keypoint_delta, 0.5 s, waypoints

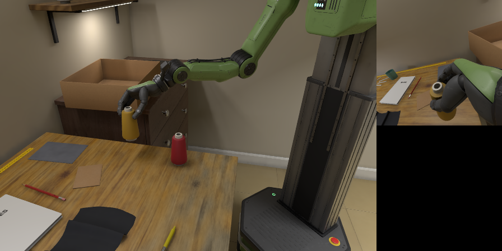R -196 388 784, -31 63 -71, -91 1 41, 37, tips 15 21 124, 21 71 125, 4 75 125, -13 71 122. Camera 1322, 0 48 88, 100 0 0

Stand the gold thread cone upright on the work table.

R515552502494504507518504493t500523494i500486497m500492498r501496499
